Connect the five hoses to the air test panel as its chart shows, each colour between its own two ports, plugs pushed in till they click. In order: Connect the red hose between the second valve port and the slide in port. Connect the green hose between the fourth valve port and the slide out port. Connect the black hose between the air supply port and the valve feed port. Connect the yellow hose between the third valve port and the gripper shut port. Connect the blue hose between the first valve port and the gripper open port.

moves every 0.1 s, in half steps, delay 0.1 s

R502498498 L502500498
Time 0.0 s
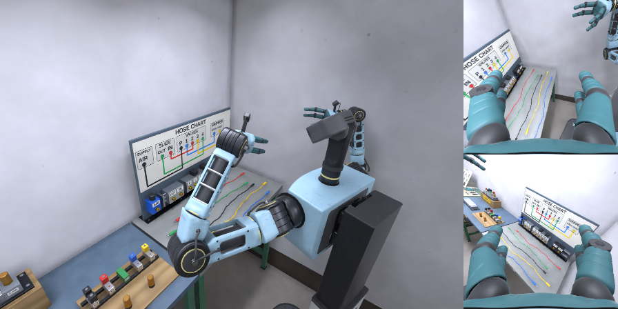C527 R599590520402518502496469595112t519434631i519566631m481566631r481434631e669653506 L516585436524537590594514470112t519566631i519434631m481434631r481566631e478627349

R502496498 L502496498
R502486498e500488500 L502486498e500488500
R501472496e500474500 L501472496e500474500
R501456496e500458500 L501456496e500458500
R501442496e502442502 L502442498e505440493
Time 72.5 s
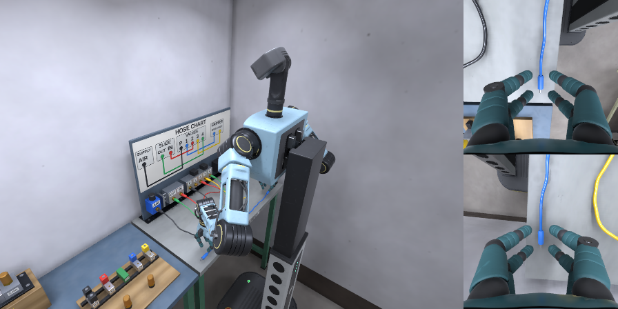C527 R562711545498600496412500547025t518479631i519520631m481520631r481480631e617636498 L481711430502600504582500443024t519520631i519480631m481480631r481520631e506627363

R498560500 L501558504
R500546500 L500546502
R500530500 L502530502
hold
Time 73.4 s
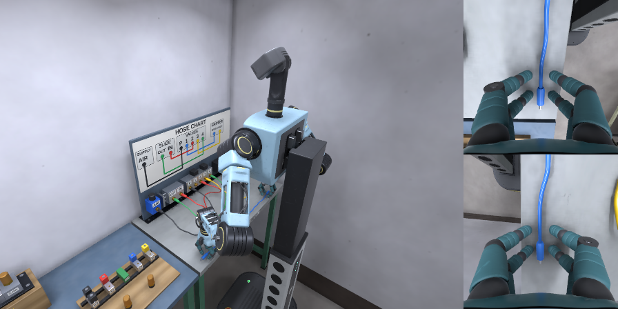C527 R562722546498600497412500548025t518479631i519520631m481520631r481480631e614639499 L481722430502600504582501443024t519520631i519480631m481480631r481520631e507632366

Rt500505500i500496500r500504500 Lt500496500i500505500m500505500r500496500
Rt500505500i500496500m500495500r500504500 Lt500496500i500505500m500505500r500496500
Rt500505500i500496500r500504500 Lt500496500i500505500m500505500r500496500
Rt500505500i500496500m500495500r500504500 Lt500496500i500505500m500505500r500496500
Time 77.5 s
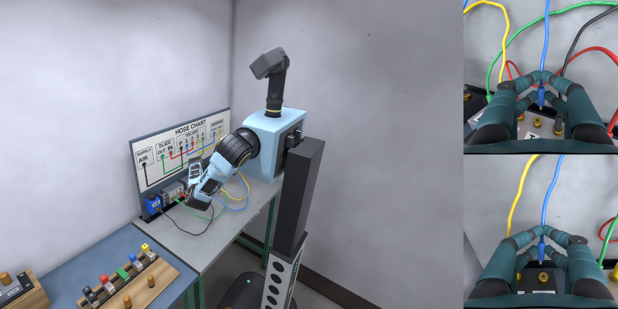C527 R506703574504600498442500418000t518497631i519509631m481512630r481489630e580646551 L470703522524594525446534423000t519506631i519495632m481489630r481512630e473647430

R470498515 L473502526
R481498508 L483500514
R491498504
hold
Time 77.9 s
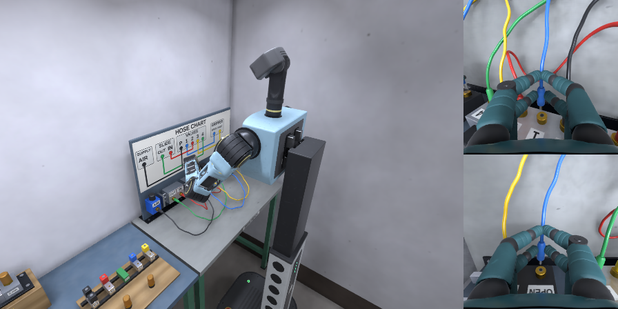C527 R501703577506600495445500417000t518497631i519509631m481512630r481489630e571645554 L466703526528593524445536425000t519506631i519495632m481489630r481512630e471643439

L498498498
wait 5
R501498496 L501498496
R503498495 L503498493
hold
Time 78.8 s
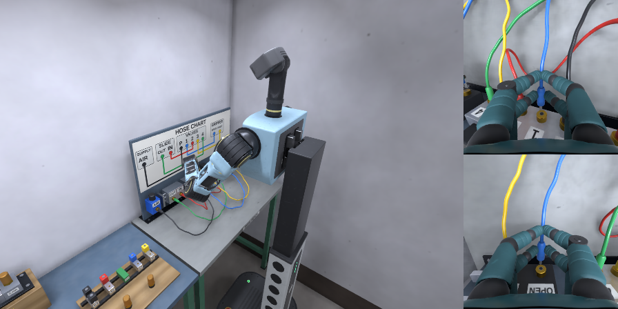C527 R501703577506600496445500417000t518497631i519509631m481512630r481489630e570645554 L465703527527593525445536425000t519506631i519495632m481489630r481512630e471643439

hold
R501498496
hold
hold
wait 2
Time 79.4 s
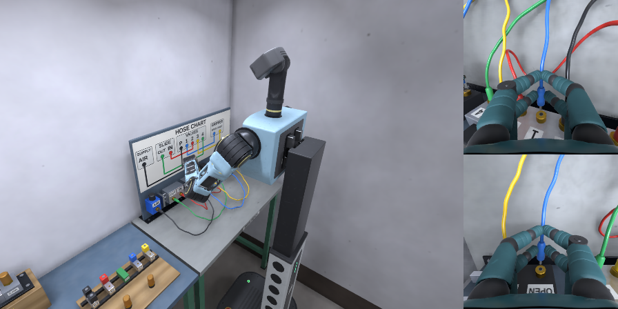C527 R501703577506600496445500417000t518498631i519509631m481512630r481489630e570645554 L465703526527593525445536425000t519506631i519495632m481489630r481512630e471643439

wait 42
R500498498
R498496502500496500500 L498498500500498500500
R493496506500492498500 L495498503500496500500
R492496508 L491498506
R488498509 L490498508500496500500
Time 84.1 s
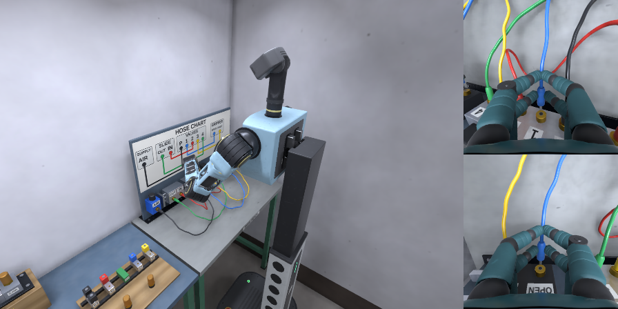C527 R501703577506600496445500416000t518498631i519509631m481512630r481489630e570645554 L465703526527593525445536425000t519507631i519495631m481489630r481512630e471643439

R488498509 L487498507
R488498509 L487498507
R487498507 L485498507500500500500
R485498507 L484498510
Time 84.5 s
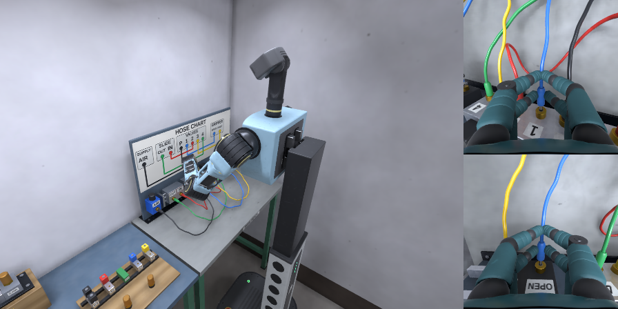C527 R499703579507600496447500415000t518498631i519509631m481512630r481489630e567644555 L463703528527593525447536424000t519507631i519495631m481489630r481512630e470642441

R482498510 L482498512
R478498513 L478498513
R475498516 L477498515
R477500515 L477498515
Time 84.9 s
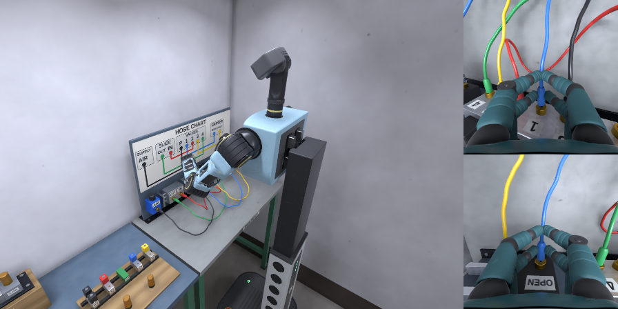C527 R497702580507600495447500415000t518498631i519509631m481512630r481489630e564643556 L461703529527593525446536424000t519507631i519495631m481489630r481512630e470640444

R479500515 L479500515
hold
R491500506 L491500504
R498498498 L498500498
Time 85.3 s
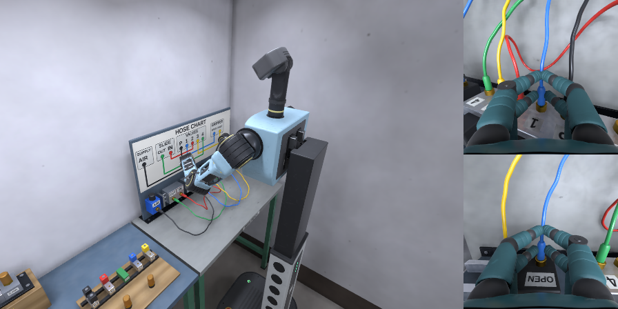C527 R496703581508600495448500415000t518498631i519509631m481512630r481489630e561643556 L460703530528593524447536424000t519507631i519495631m481490630r481513631e470639447

R503500495 L501500496
R507500494 L505500495
L505500495
R505498495
